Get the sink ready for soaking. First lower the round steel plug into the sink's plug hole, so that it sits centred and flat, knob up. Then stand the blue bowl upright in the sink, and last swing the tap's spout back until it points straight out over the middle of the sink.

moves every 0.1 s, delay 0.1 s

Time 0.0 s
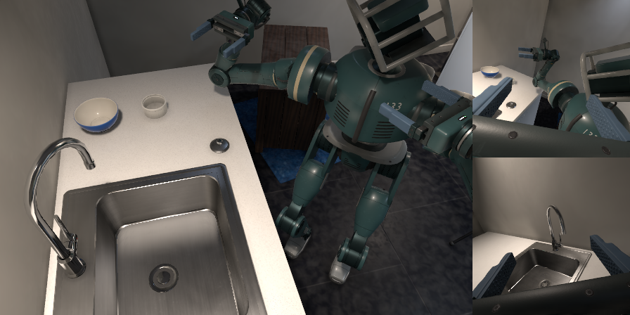C549 R484639464435508424424497565110e492702522 L585618388448507585585497553110e648680351

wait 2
R501500498
R502499496502499501500
R503499494503498502500
R504499492504497503500e497495498
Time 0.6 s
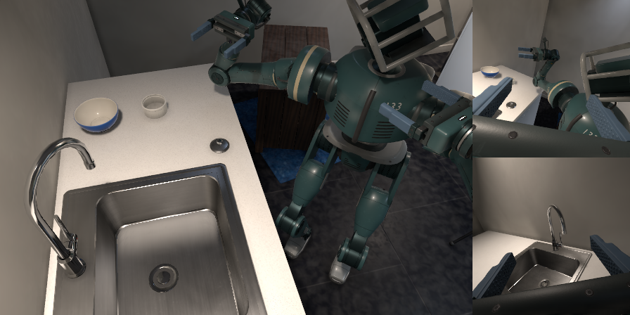C549 R484638463436509424423495564110e492702523 L585618388448507585585497553110e648680351

R506499489505496504500e496493496
R507498487506496504500e495490497
R508499485507496505500e496489499
R509500484508495506500e497488500
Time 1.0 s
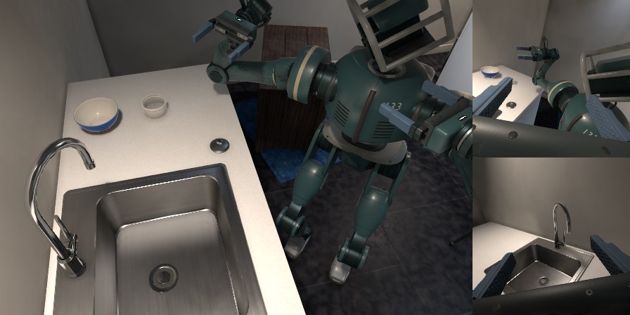C549 R487638457440512421420484558110e490697522 L585618388448507585585497553110e648680351

R510500483509495506500e496486501
R510501482509495506500e497484501
R510502482510495507500e497484501
R510504482512495507500e497482501
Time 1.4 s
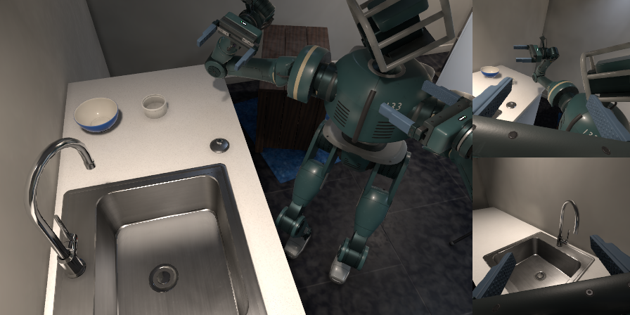C549 R491639450444518419418469549110e489691522 L585618388448507585585497553110e648680351

R510506483513495507500e498481503
R509508484513495508500e501481505
R507510486513495507500e502482506
R505511488514496507500e502481508
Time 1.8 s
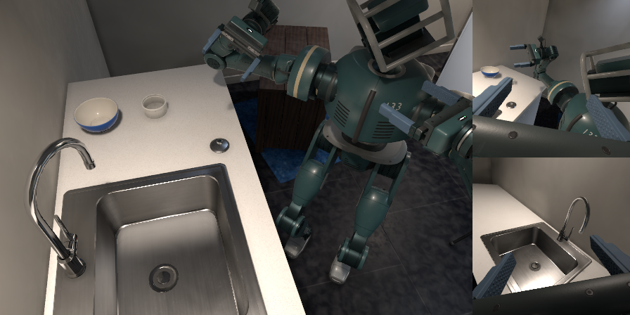C549 R495642443448528419420453536110e489682524 L585618388448507585585497553110e648680351

R503513490514497506500e505480510
R501515492515498506500e507481511
R498517495515498505500e506483510
R495518499515499504500e506486509
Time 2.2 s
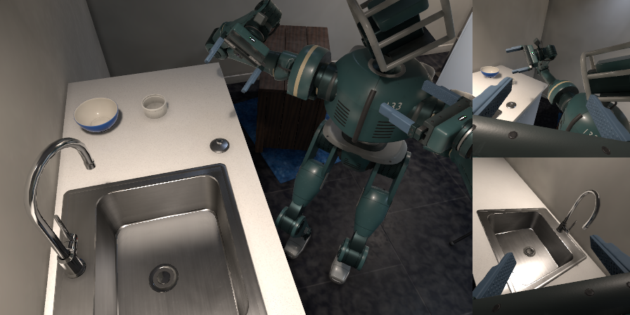C549 R495648440447540425423440522110e491674528 L585618388448507585585497553110e648680351

R493520502514500502500e511485517
R491521505513501501500e515486521
R487524510513502500500e518489523
R485527513513502498500e518494522
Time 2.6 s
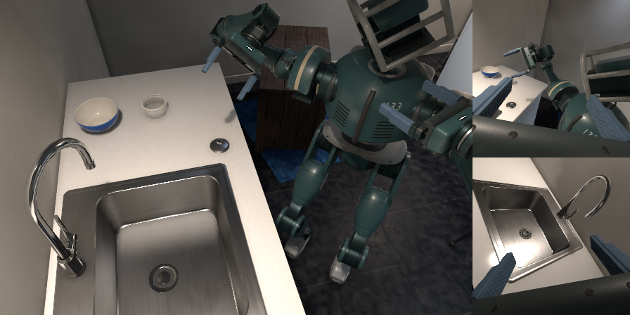C549 R491657442446553435425435510110e497669536 L585618388448507585585497553110e648680351

R486526515511503496500e517496519
R486526517510503495500e517499519
R486526520508503494500e520502521
R487527521507503493500e520506522
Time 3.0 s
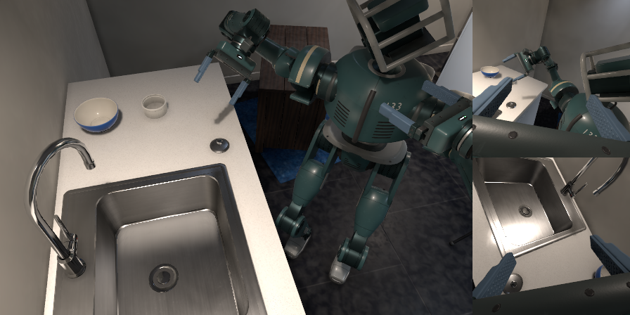C549 R485668449447565445421439504110e504669544 L585618388448507585585497553110e648680351

R489528522505503492500e519510518
R490529521504502490500e518513517
R492530520502502490500e519515516
R495530519501502489500e519515515
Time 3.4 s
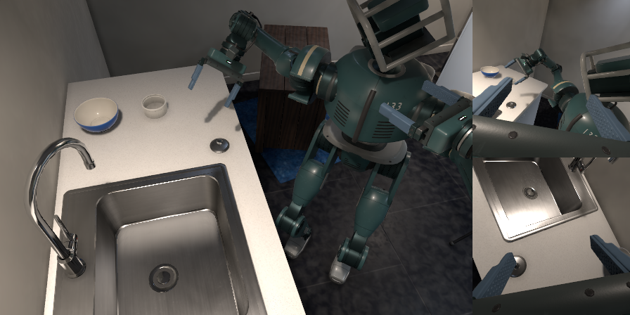C549 R481680458455574450413450504110e513674552 L585618388448507585585497553110e648680351

R498530518500501489500e518518513
R499529515499501489500
R502530513497500489500e518522509
R504528510496500489500e515525507
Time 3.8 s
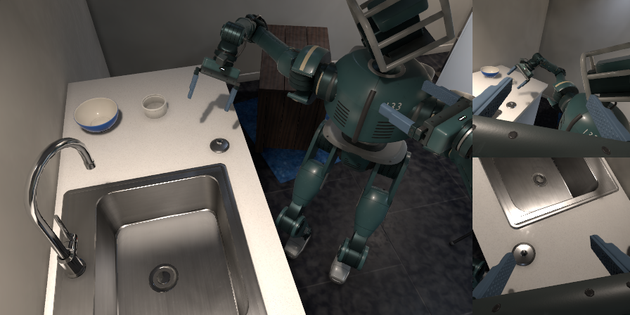C549 R481691464465579450407463506110e519679556 L585618388448507585585497553110e648680351

R506527507495499489500e514526505
R506525504495499489500e513521504
R507523502495499490500e512521503
R508521501495499491500e511520501
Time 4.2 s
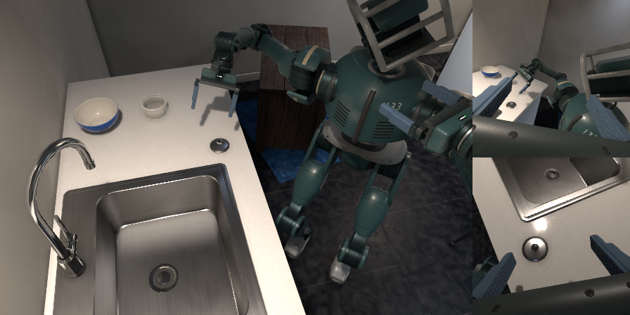C549 R484704467480579442402481507110e526691559 L585618388448507585585497553110e648680351

R509519499495498492500e510519500
R509517497495498492500e509517500
R508515497495498493500e508516499
R507512496495498494500e507514499
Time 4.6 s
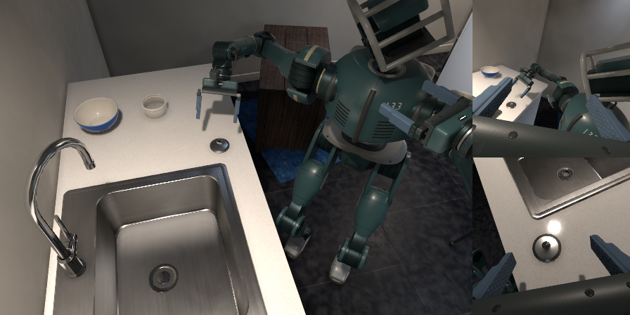C549 R487711466491576436400492506110e530699559 L585618388448507585585497553110e648680351

R507510496496498495500e506511500
R506508496497499496500e505510500
R505506497497499497500e504509499
R503503498498499498500e503506500
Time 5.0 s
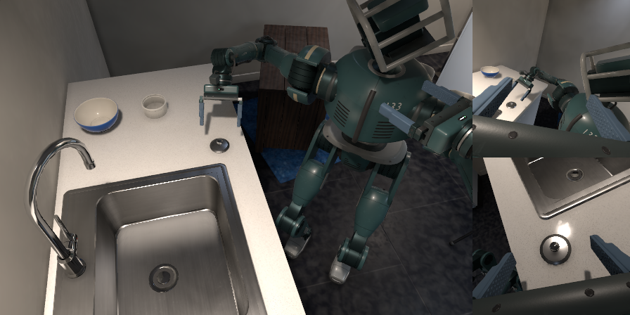C549 R490715464496573431400499504110e533703558 L585618388448507585585497553110e648680351

R502502499e501503499
hold
hold
hold
R498506497500500500482
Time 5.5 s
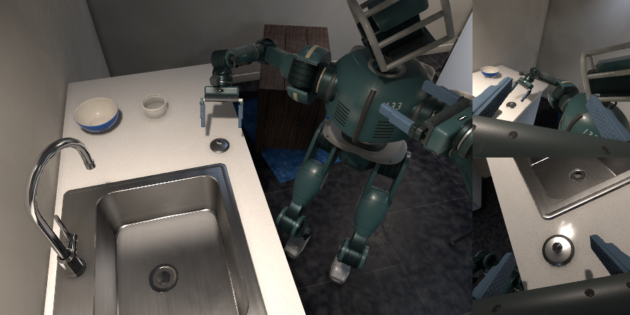C549 R491715464497572431400500503110e533704558 L585618388448507585585497553110e648680351

R497513494500500500465
R497516493
R497516493499500500460
R497516493
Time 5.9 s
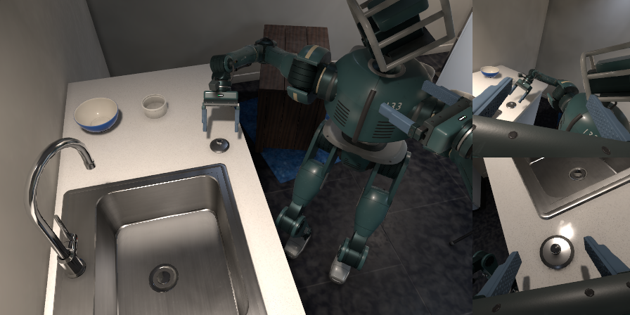C549 R490721462497572431400500503084e532703558 L585618388448507585585497553110e648680351

R497517493500500500462e497502498
R498516494e497503498
R499513496
R500508498
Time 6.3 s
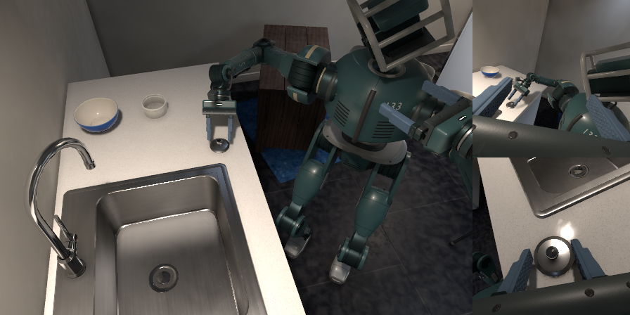C549 R489727459498572431400500503053e531704558 L585618388448507585585497553110e648680351

hold
hold
R500500500500500500460
R500500500500500500460
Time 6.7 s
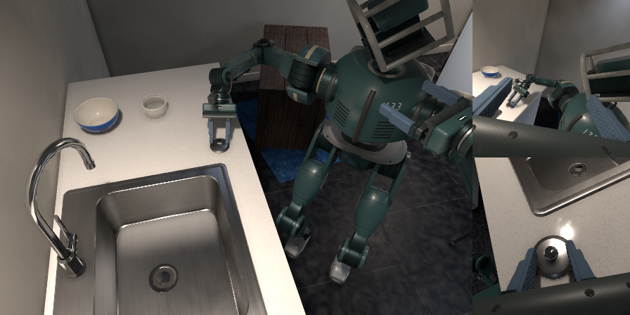C549 R489729459497572431400500503040e531704558 L585618388448507585585497553110e648680351

R500500500500500500460
hold
hold
hold
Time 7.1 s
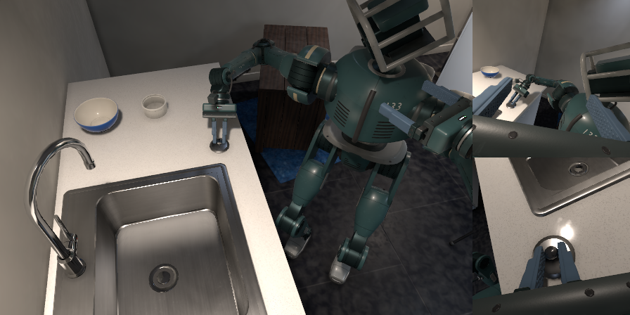C549 R489729459497572431400500503020e531704558 L585618388448507585585497553110e648680351

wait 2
R500489499
R501479494
R504475480500501500500e476493492
R505476465500502500500e462487485
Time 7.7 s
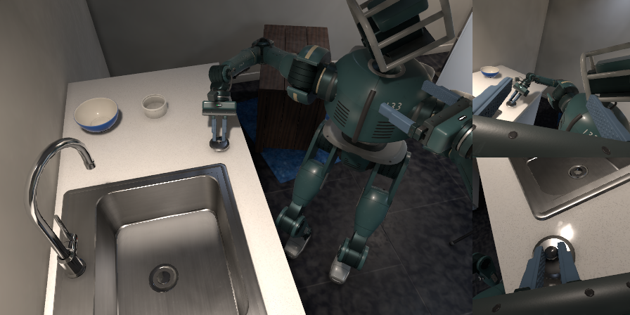C549 R489723457497572431400500504020e526702556 L585618388448507585585497553110e648680351

R498483454500505500500e452481479
R490492450499509499500e449474471
R485497448499511499500e450471467
R484499448499512500500e453468461
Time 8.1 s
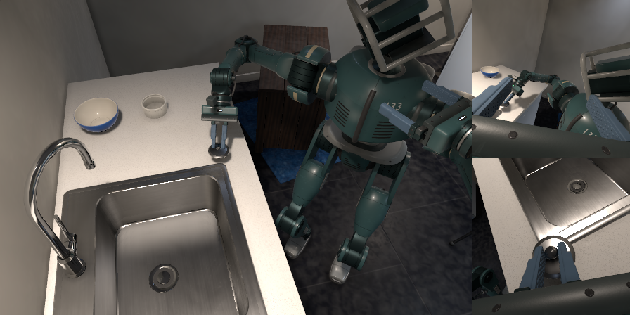C549 R488718440493572431401500511020e510695548 L585618388448507585585497553110e648680351

R483500448499512500500
R482500449499513500500
R479500450500514500500
R476499452500516500500
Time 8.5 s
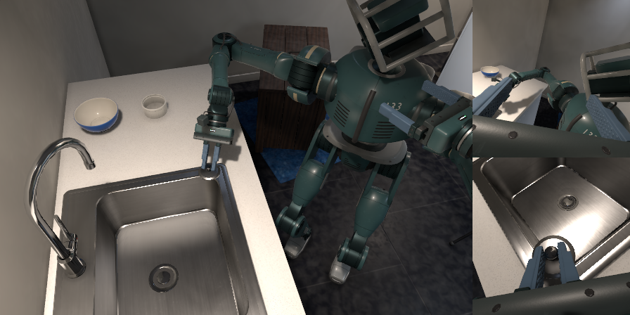C549 R479718416480572434405500530020e489678524 L585618388448507585585497553110e648680351

R473500458499518500500e481474448
R470501464499519500500e487477452
R467506467500518500500
R467513466500517500500
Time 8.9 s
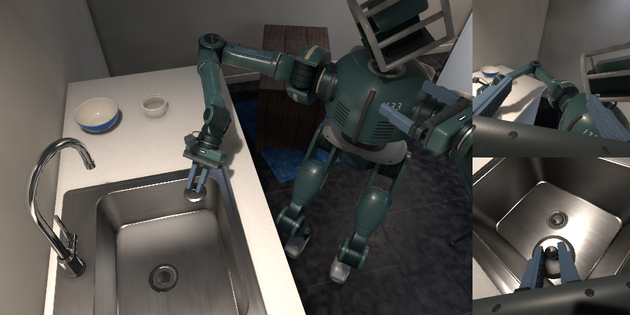C549 R470718401466572440413500550020e483670508 L585618388448507585585497553110e648680351

R473524466500513500500
R479533466500508500500
R484540467500504500500
R487542468e502513458
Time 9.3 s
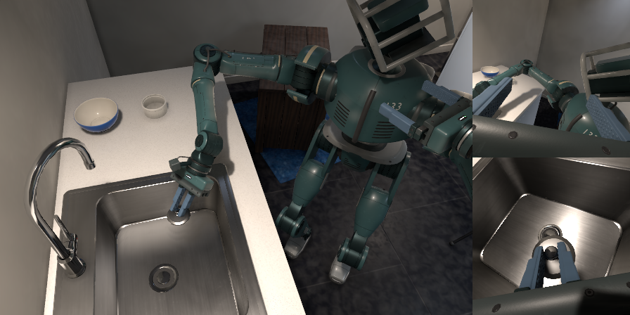C549 R458729385455572447424500565020e481669483 L585618388448507585585497553110e648680351

R488544468500501500500e505514457
R488544469
R489544471
R489543474
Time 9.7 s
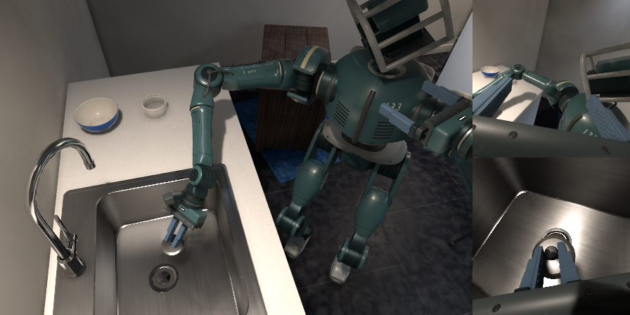C549 R453746371454572448425500566020e484677466 L585618388448507585585497553110e648680351

R492540481
R494536488
R496530496
R497524500500500500500e505514492
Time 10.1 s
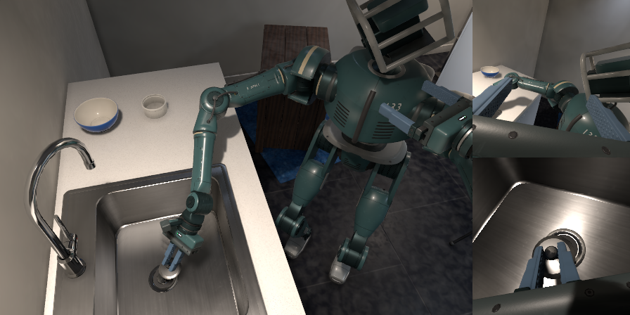C549 R450762364454572448425500566020e488687456 L585618388448507585585497553110e648680351

R499514501e503506495
hold
hold
hold
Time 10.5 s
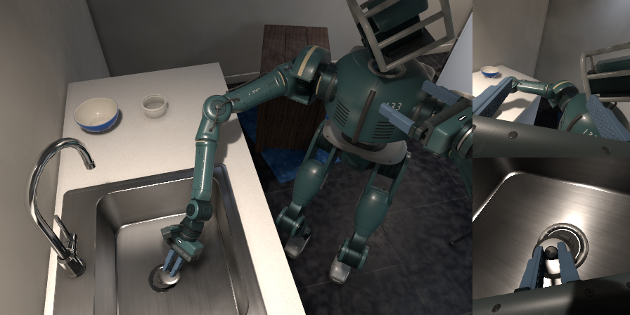C549 R450767364454572448424500566020e489689455 L585618388448507585585497553110e648680351

hold
hold
R498500500
R496501499
R495502499
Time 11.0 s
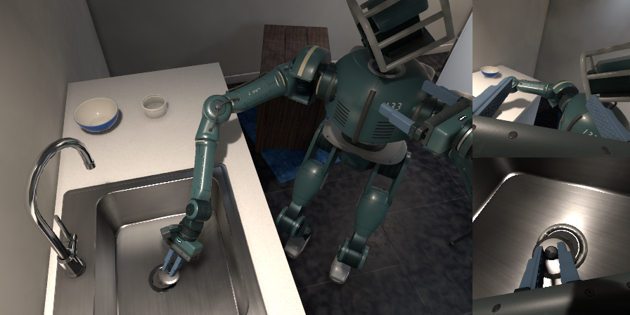C549 R449767364454572448425500566020e489689455 L585618388448507585585497553110e648680351

R495503499
R495503499
R495503499
R495502499
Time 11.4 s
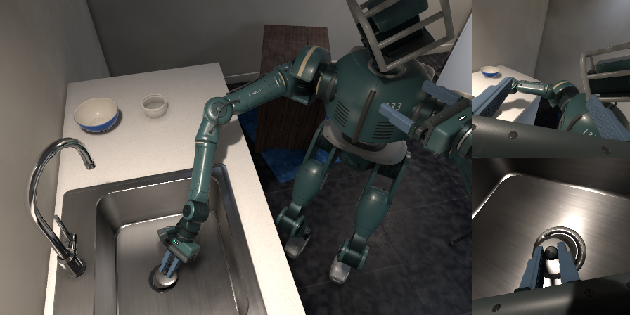C549 R447768363454572448425500566020e490690454 L585618388448507585585497553110e648680351

R495502499
R495502499
R495503499
R496503499
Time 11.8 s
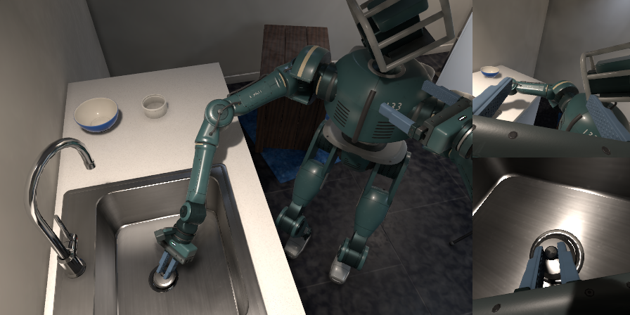C549 R445769363454572448425500566020e490691453 L585618388448507585585497553110e648680351

R498505499
R499506500
R500506500
R500506501
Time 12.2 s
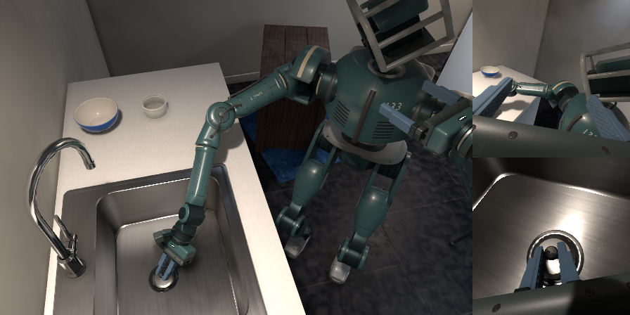C549 R444771363454572448424500565020e491693452 L585618388448507585585497553110e648680351

R500500500
hold
hold
hold
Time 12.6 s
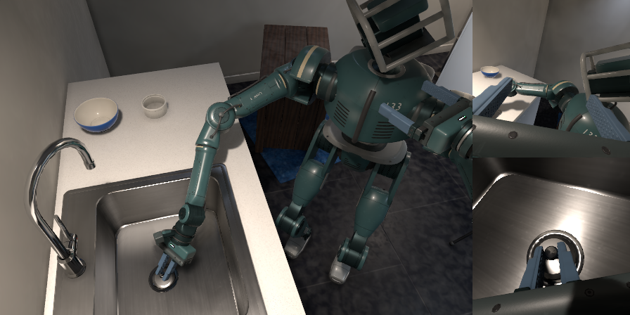C549 R444771363454572448424499565020e491693452 L585618388448507585585497553110e648680351

hold
hold
R500500501499500499527
hold
R500500501500501500500
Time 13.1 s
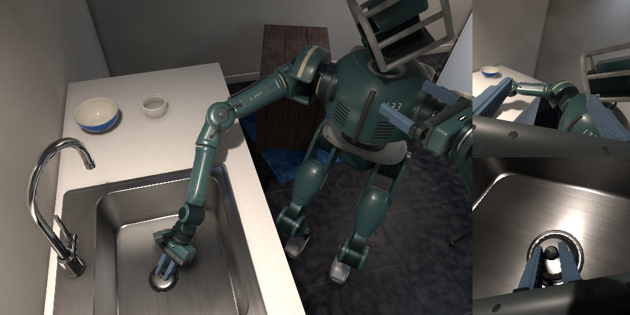C549 R444771363455572447424500565031e491693452 L585618388448507585585497553110e648680351

hold
R500500499500500500500
hold
R500497500
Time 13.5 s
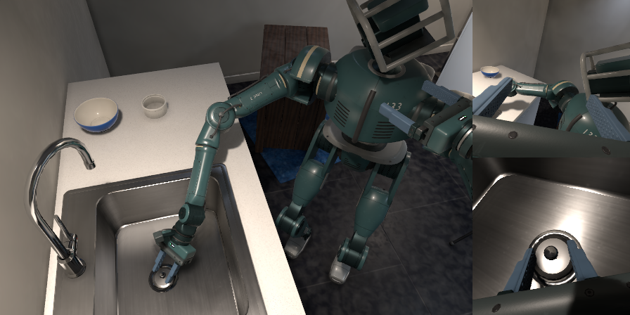C549 R444771363454572448425500566047e491693452 L585618388448507585585497553110e648680351

R500487500
R500474501
R502461502500502500500
R502452503501503501500
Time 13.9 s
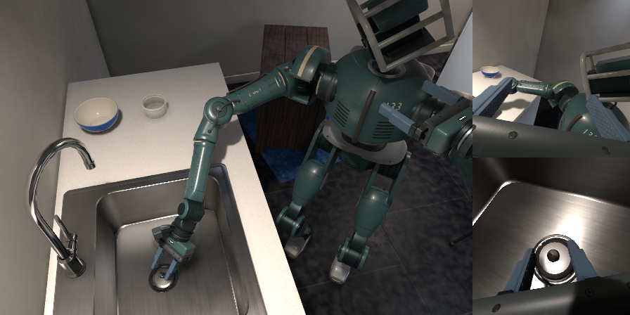C549 R444761363454572448426500567047e488687455 L585618388448507585585497553110e648680351

R502448504501504501500e492468512
R502447505501504501500e495467511
R502446506501505501500
R501447508501505501500
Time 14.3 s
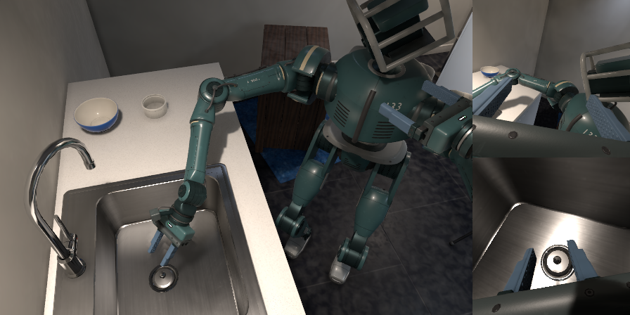C549 R445742365450572451429499571047e486677459 L585618388448507585585497553110e648680351

R497448512501507501500
R492452518501508501500
R486457526502510502500
R479465534502512502500e497483521
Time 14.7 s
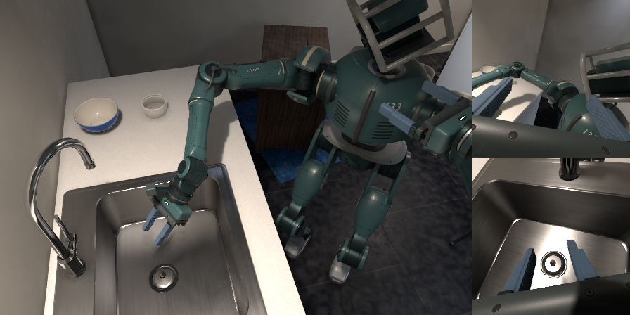C549 R443720371444571458437497578047e485667465 L585618388448507585585497553110e648680351

R473475540502513502500e497487523
R469484544501513502500e496492525
R468492545502513502500
R467496545502513503500
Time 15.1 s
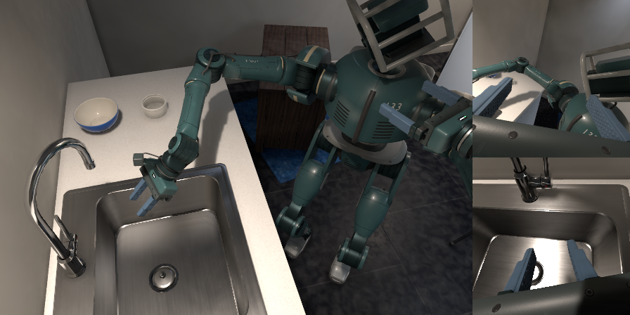C549 R430710390434570473455493589047e483661477 L585618388448507585585497553110e648680351

R466499546502513503500
R466499546501513502500
R467499546501512502500
R468499545502512502500
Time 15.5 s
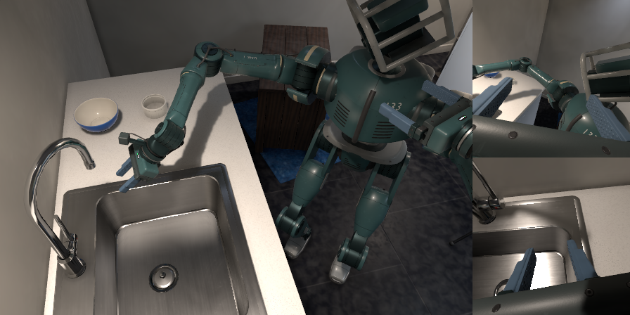C549 R418710408429568485471490595047e482663485 L585618388448507585585497553110e648680351

R467499545502513502500e500501514
R467498546502513502500e500501513
R467498546501513503500e500502512
R468499546501513503500
